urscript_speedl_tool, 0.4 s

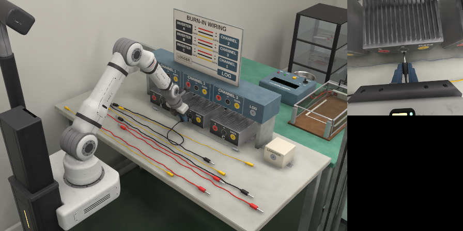R 44 1123 1772, 30 90 31, 71 0 -70, 14. Camera 1173, 0 53 85, 100 1 0

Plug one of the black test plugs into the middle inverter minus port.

speedl(in_tool([0.018, -0.001, 0.008, 0.00, 0.00, 0.00]), a=5)
rq_move(255)
